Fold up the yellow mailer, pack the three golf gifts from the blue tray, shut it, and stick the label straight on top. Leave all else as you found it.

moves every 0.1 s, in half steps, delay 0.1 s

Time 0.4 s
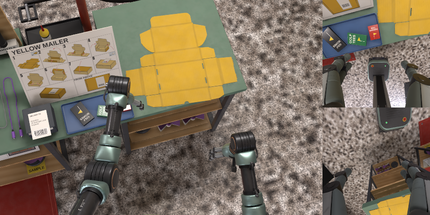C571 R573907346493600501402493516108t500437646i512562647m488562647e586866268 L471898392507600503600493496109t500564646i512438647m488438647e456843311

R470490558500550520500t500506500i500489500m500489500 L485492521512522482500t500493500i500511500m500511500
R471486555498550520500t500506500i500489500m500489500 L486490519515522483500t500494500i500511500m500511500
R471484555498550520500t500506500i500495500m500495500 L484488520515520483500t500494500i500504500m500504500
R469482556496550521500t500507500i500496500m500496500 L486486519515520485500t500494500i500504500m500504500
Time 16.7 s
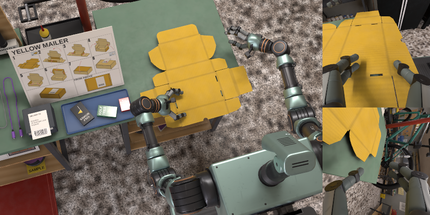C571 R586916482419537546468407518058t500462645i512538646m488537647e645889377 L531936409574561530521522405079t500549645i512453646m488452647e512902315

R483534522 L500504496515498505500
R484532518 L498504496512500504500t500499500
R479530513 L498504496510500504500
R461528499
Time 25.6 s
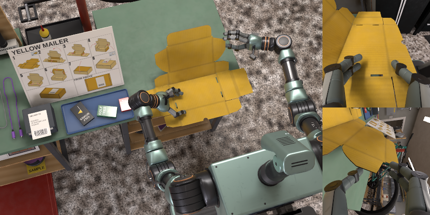C571 R584904470403517519483402504060t500461646i512538647m488538647e651887378 L531933410577561519522502403064t500542646i512462647m488459647e510900323

R594520430501502491500 L512488514489490505500t500495500i500505500m500505500
R573532411498502486500 L513490516491490504500t500495500i500505500m500505500
R547536396499500483500 L511490517490490502500t500495500i500505500m500505500
R528534386499496483500 L509492516490490502500t500495500i500505500m500505500
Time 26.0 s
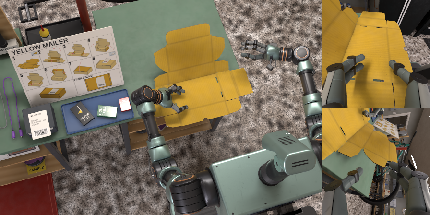C571 R602909455406525521475403504060t500461646i512538647m488538647e670893361 L534931413574565519529495404054t500536646i512467647m488464647e513899326

R512528382498494486500 L509492516491490504500t500495500i500505500m500505500
R498522382496492486500 L509492516491490504500t500495500i500505500m500505500
R485520381498492490500 L510490518493490503500t500494500i500505500m500506500
R476520380497490493500 L510492518493490503500t500494500i500505500m500506500
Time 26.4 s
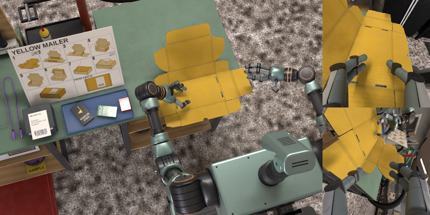C571 R604915430408536517464407505060t500461646i512538647m488538647e682893342 L535929417571568520536489407042t500531646i512473647m488470647e516897330

R465520380498492494500 L510492518493488503500t500494500i500505500m500506500
R456522389498494496500 L511492517493488503500t500494500i500505500m500506500
R443530394497498499500 L513494521493488503500t500494500i500505500m500506500
R432536405498504501500 L513498521493490503500t500494500i500505500m500506500
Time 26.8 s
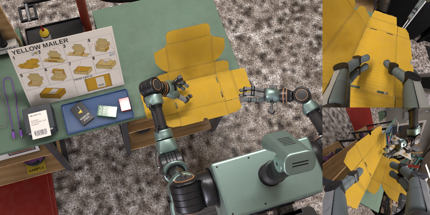C571 R596920406409540512461408504060t500461646i512538647m488538647e680895324 L538928422568570522544485411028t500523646i512479647m488477647e519896333

R422538418500512500500 L513506521494494502500t500494500i500505500m500506500
R419538430499516498500 L511514517t500494500i500505500m500506500
R443524457498512496500 L506512510t500494500i500505500m500506500
R477508481 Lt500494500i500505500m500506500
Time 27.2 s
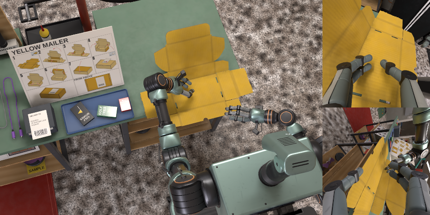C571 R580928390411540520461408509060t500461646i512538647m488538647e657901302 L541930426566572521547483414015t500516646i512485647m488484647e521894336

R498500496 Lt500494500i500505500m500506500
Lt500494500i500505500m500506500
Lt500494500i500505500m500506500
Li500506500m500506500
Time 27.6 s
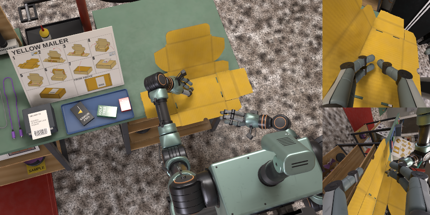C571 R579929390411541521460409509060t500461646i512538647m488538647e656901302 L541931426566572522547483414001t500509646i512490647m488490647e521894337

Lt500498499i500502499m500503499
R500498496 L498498496t500491496i500507497m500507497
L499498498t500485492i500511494m500512494
Lt500481489i500515493m500515492
